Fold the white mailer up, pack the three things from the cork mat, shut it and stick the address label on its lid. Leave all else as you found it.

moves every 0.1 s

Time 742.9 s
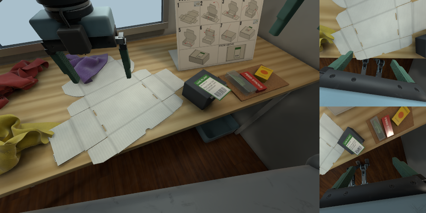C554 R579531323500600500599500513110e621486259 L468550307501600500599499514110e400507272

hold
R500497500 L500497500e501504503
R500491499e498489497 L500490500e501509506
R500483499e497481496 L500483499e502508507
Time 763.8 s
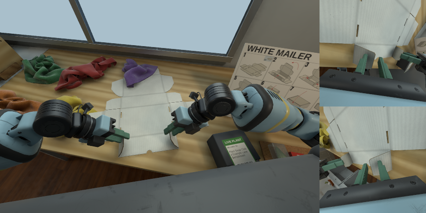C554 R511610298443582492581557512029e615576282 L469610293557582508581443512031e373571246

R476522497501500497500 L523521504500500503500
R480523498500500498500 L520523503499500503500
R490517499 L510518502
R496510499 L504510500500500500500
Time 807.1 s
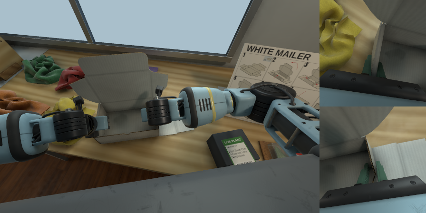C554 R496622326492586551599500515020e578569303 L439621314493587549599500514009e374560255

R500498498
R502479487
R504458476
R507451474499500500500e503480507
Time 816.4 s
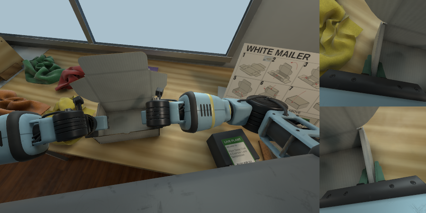C554 R498622323496588547599497514013e577578300 L439621314493587549599500515009e374561255

R499498502503500503500 L500501501
R498496502 L501499501
R500494499 L500496499
R502475486 L501480488e495489497
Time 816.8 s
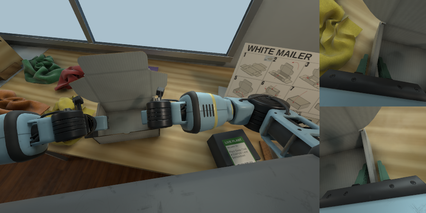C554 R498620322493587549599500514028e578577299 L439620313493587549599500514028e374560254

R506454475500500501522 L502461478501500500512e492480495
R515449473498504502500e505476510 L503451475499502500500e491476494
R527455478495509503500e516464512 L502450477497505500500e491474494
R542464486490514505500e536454508 L500449483493510500500e491470492
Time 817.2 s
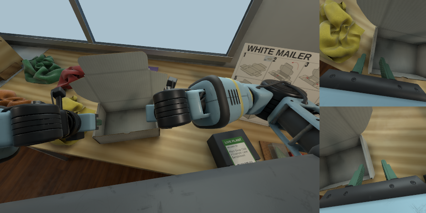C554 R506598311494589546600505505050e581567303 L440598303496588548600500508040e371550252

R550471492488517506500e551452500 L499450488491513500500e492470491
R535483495491513504500e536469496 L499468494494509500500
Re514488498 L499489498
R501500500498501500500 L499500500
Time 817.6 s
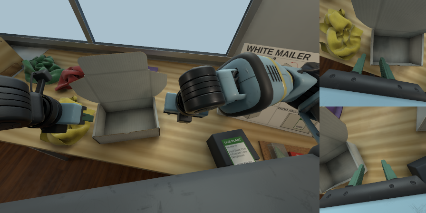C554 R517593309495593537599510490050e595554303 L440588301500591542600500498040e368542250

hold
hold
hold
R500501499
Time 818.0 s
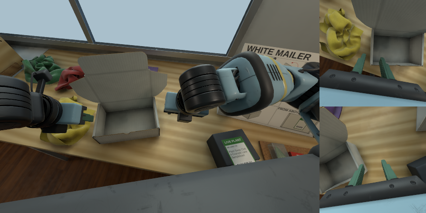C554 R518592310495593537599510490050e595554303 L440588301500591541600500498040e368542250

R501501499
hold
hold
hold
hold
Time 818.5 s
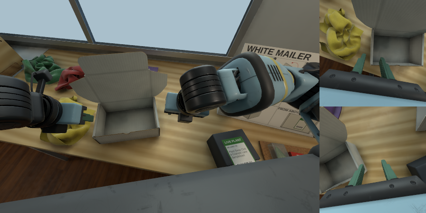C554 R518593309495593537599510490050e596554303 L440588301500591541600500498040e368542250

B498504500
B493510500
B489516500
B485522501
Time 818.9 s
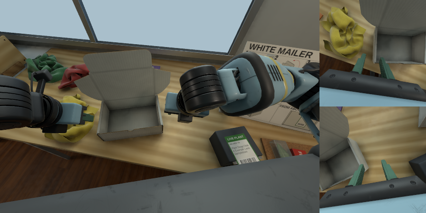C554 R518593309495593537599510490050e596554303 L440588301500591541600500498040e368542249

B481528501
B479532501
B478533500
B477533500
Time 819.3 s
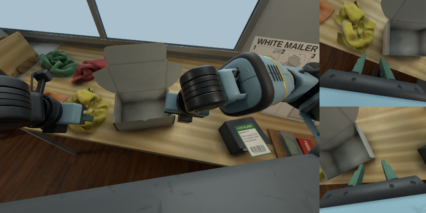C554 R518593309495593537599509490050e596554303 L440588301500591541600500498040e368542250

B478533501
B480531501
B482527501
B485522500
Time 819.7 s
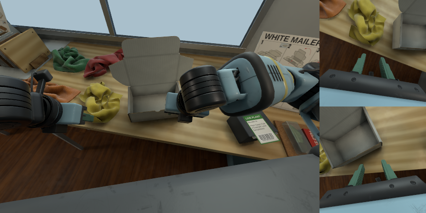C554 R518593309495593537599509490050e598554304 L440588301501591541600500498040e370542251

B489516500
B493509500
hold
hold
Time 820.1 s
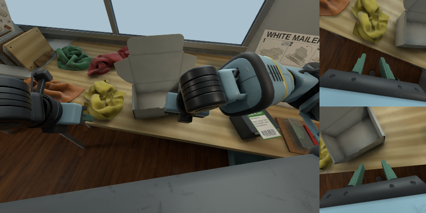C554 R518593309495593537599509490050e596554303 L440588301501591542600500498040e369542250

hold
hold
hold
hold
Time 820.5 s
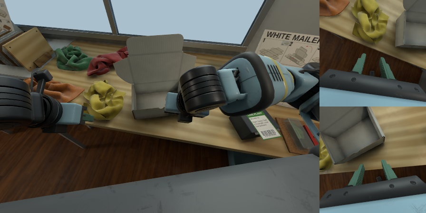C554 R518593309495593537599509490050e596554303 L440588301501591541600500498040e368542250

hold
R527501510499505500531 L501495512499505500504
R554502520499510500500 L501489525499511501500
R567503524498513500500 L503486530499513502500
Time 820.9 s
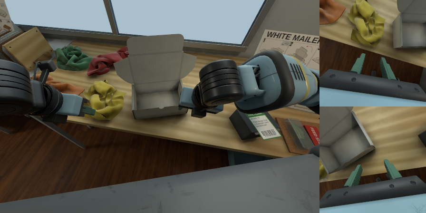C554 R529593314498593536598509482064e607554298 L440586306503591540600501490044e369542251

R566503523498513500500e554490463 L503487529498513501500
R565503520498513500500e549488460 L501487529498513501500
R565502515499514500500e543489458 L500487529499513501500
R567503506498516500500e538489456 L502487529499513501500
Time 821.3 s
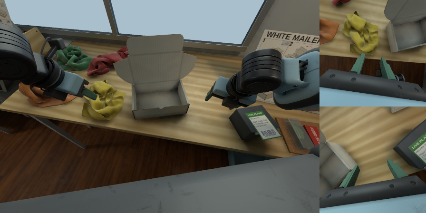C554 R562594322506594533591509460081e629550280 L441579320510593536595502468044e372539257

R568502499498517500500 L502487529499513501500
R568502496498518499500 L501487529499513502500
R568502494498518499500 L501488529498512502500
R568502493497518500500 L502488529498512501500e515492517
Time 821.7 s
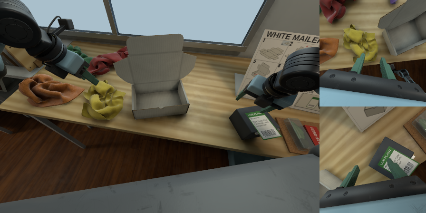C554 R588595321513595528579507439081e643544259 L441575332514594531588503453044e378537264

R568503491497517500500 L502488527499512501500e514492515
R567503488498517500500 L501492517500508501500
R566504485498516500500
R566504483498515499500 L499499500
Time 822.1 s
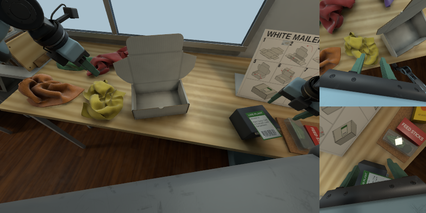C554 R617596315519596520561505421081e648537239 L442571339516595528582503443044e382535268

R566504481498515499500
R565505481498515500500e501489470
R565505482498514500500e500494475
R562507483499513500500e500496480
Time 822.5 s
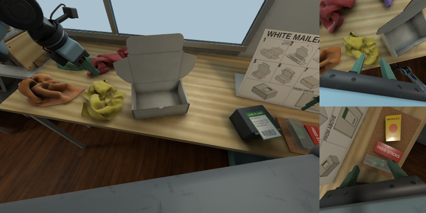C554 R646598307523597513543502410081e649532226 L442571339516594528582503443044e382535268

R558511483499511500500
R552516485499508499500
R547522487499506499500
R544523489500504499500
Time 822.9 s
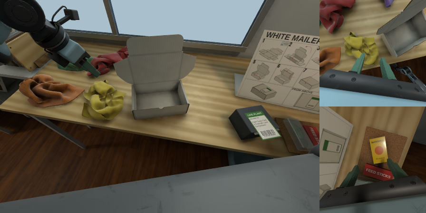C554 R672607300525597508529500404081e649531222 L442572339516594528582503443044e382535268

R540522489500503500500
R524513493500502500500
R508504498
hold
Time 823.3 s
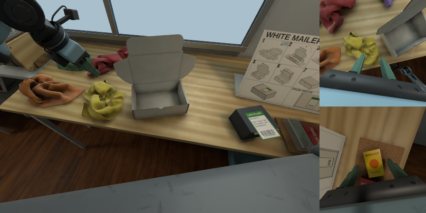C554 R681612297525597507527500404081e649532223 L442572339516594529582503443044e382535268

hold
R499500500
hold
R499507499500500500497
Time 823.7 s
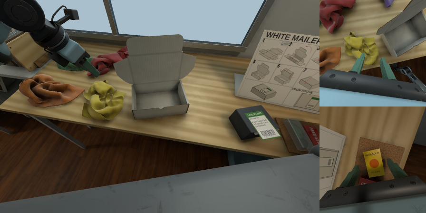C554 R680612297525597507527500404081e649532223 L442572339516594529582503443044e382535268

R498518498
R499524498499501500500
R500521499500501500497
R500514499
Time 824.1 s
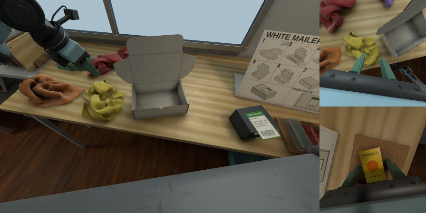C554 R680621297525597507526500404075e649533226 L442572339516594528582503443044e382535268

R500506500500500500500
R500501500
hold
R500499500500500500497
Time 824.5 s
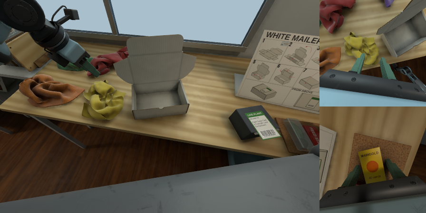C554 R680622297525597507526500404072e649533226 L442572339516594528582503443044e382535268

hold
R500500500500500500497
hold
R500500500500500500497
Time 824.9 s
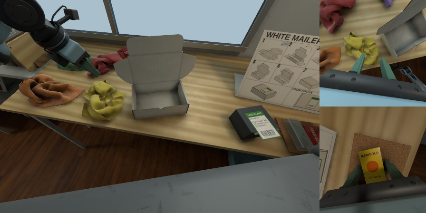C554 R680622297525597507526500404066e649533226 L442572339516594528582503443044e382535268

hold
R500500500500500500497
hold
R500500500500500500497
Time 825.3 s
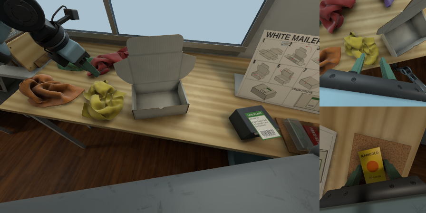C554 R680622297525597507526500404060e649533226 L442572339516594529582503443044e382535268

hold
R500500500500500500497
hold
R500500500500500500497
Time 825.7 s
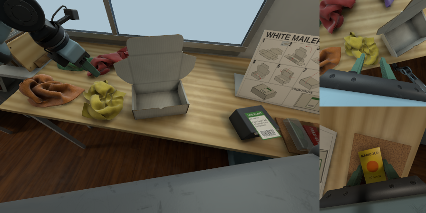C554 R680622297525597507526500404055e649533226 L442572339516594529582503443044e382535268

hold
R500500500500500500497
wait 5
R499500500
hold
hold
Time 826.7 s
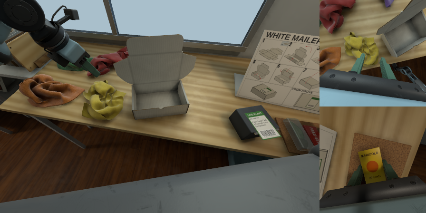C554 R680622297525597507526500404054e649533226 L442572339516594529582503443044e382535268

hold
R496482501e500500493
R491464503500498500500e499495485
R479456507500494500500e499494486
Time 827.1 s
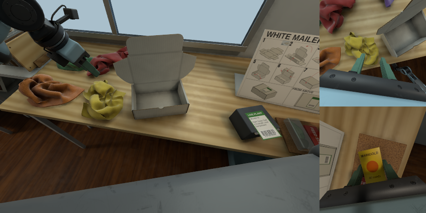C554 R677612298525597507528500404054e649532223 L442571339516594528582503443044e382535268

R467458512500490500500e499495491
R456467517500486500500e500499498
R448478520499484500500
R442488522500484500500
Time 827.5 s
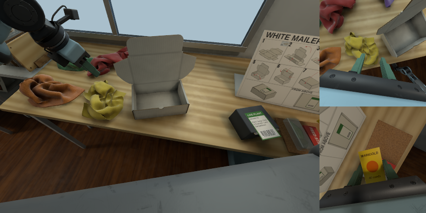C554 R660600304523597512545500411054e649532222 L442572339516594529582503443044e382535268

R439496522500484500500
R438499522500484500500
R438500523500484500500
R439500523500484500500
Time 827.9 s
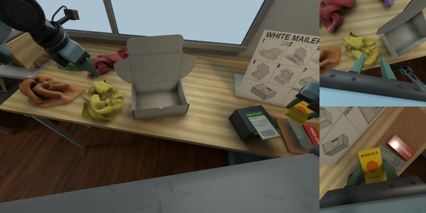C554 R630599315520596518568500426054e649535233 L442572339516594528582503443044e382535268

R439500522500484500500
R439500522500485501500
R439499523500485501500
R438499523500484500500
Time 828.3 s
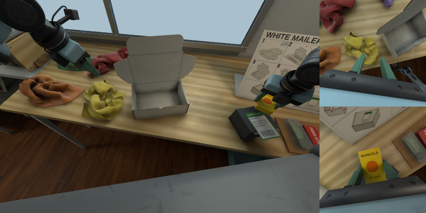C554 R607598324515597521581500441054e646542251 L442572339516594528582503443044e382535268

R438500523500484500500e479516550
R439500523500484500500
R439499522500484500500
R439499522500484501500
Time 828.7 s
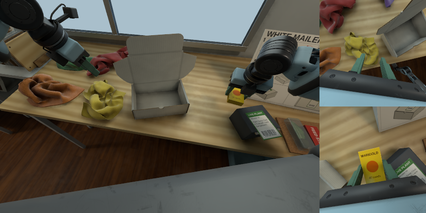C554 R580597334510597524593499463054e635548273 L442571339516594529582503443044e382535268

R439500523500485501500
R439500523500485500500e459506542
R438500521501485500500e457503538
R437500516501486500500e456504533
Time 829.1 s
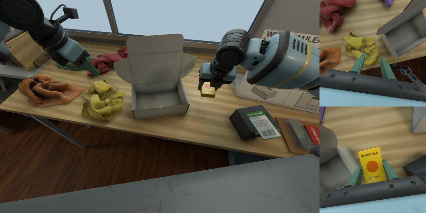C554 R549598344504597526599500488054e617551291 L442571339516594528582503443044e382535268

R437500510500488501500e453504530
R436501505500490501500e452504526
R435502500501492500500e449504523
R435502498501493500500e446502520
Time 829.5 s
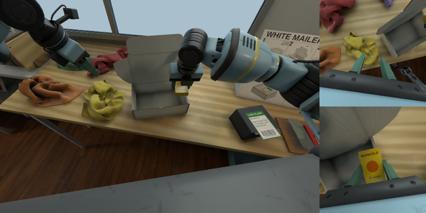C554 R525598346500597526600500501054e596553303 L442571339516595528582503443044e382535268

R435503498500493500500e445500516
R435504498500493501500
R438507498500493501500
R448517500500494500500
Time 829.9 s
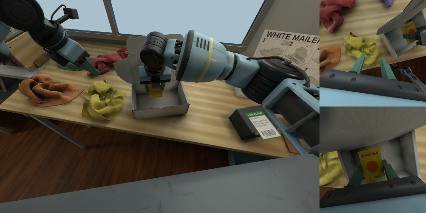C554 R497600345497597525599500511054e572554308 L442571339516594528582503443044e382535268

R460529501500496500500
R477539502
R490543502e490518495
R498538501501500501500
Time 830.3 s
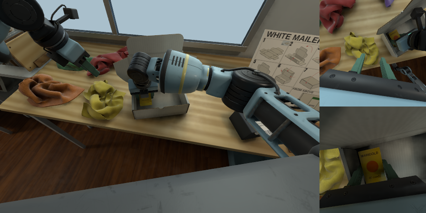C554 R485617346497597525599499515054e559560307 L442571339516594528582503443044e382535268

R501528500501500501509
R502515500
hold
hold
hold
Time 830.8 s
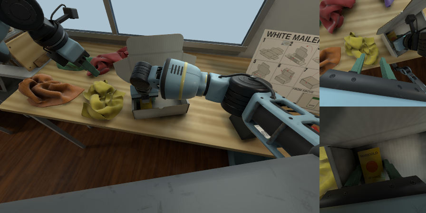C554 R485623346496597526599500515063e560564306 L442571339516594529582503443044e382535268

hold
R502473493
R505449487500500500508
R517447488500501500500e521475507
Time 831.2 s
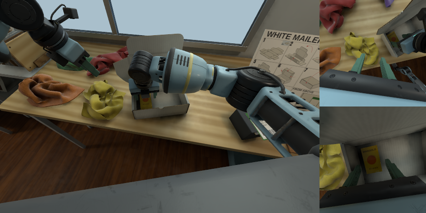C554 R486612343496596526599500515071e562560307 L442571339516594528582503443044e382535268

R532462493e532480504
R548477499499502499500e544488500
R560488503499503500500
R567493505500504500500
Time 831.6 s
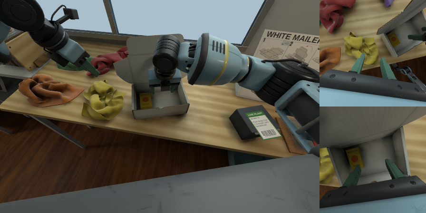C554 R508600342497597526599500511071e581555307 L442571339516594528582503443044e382535268

R568494505500504500500
R567494505500504499500e555493481
R566495505499503499500e552491478
R565496500499503500500e551493473
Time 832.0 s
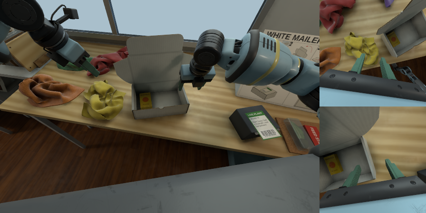C554 R534598344498597526600500506071e605553299 L442571339516594529582503443044e382535268

R564498493500504500500e550495468
R563498484500504500500e548495463
R562500477500504499500e548492457
R561501474500504499500
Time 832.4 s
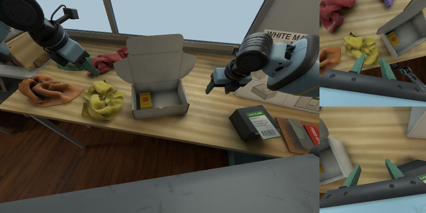C554 R562597338500596526600500500071e627550282 L442571339516594528582503443044e382535268

R560501472499505500500
R561501473499505500500
R561501473500504500500
R561501473500504500500
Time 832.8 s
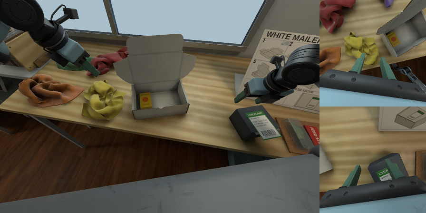C554 R588598326501597526600500494071e643544258 L442571339516594529582503443044e382535268

R560501473499504500500
R560501474500504500500
R561501474500505499500
R561501473500505499500e503482447
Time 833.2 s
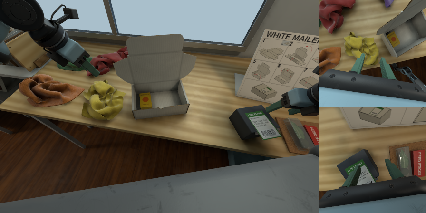C554 R615598315503597526599500487071e649534233 L442571339516594529582503443044e382535268

R560502474499504500500e500486452
R556505476500503500500e497488461
R553510477500503500500e496490469
R546517480500503500500
